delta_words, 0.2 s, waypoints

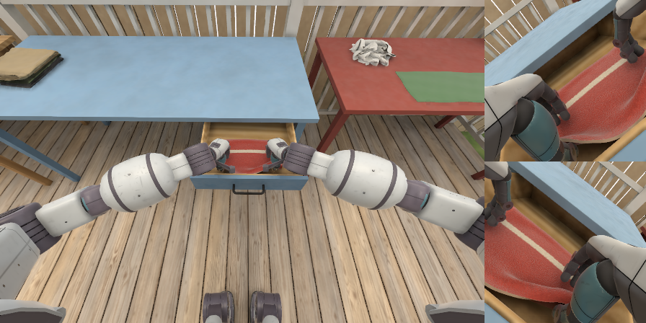R 130 670 421, -1 100 7, -15 -7 99, 43, tips 21 26 153, 30 89 155, 6 90 154. L -82 670 419, 2 100 7, -18 7 -98, 43, tips 22 -26 153, 30 -89 154, 6 -90 154. Base. Head 0 58. Camera 1393, 0 85 53, 100 0 0

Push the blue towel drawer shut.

R up 11 near 3 tipaway 0 close 1t500500500i500500500m500500500 L up 10 near 3 open 1t500500500i500500500m500500501 E500500
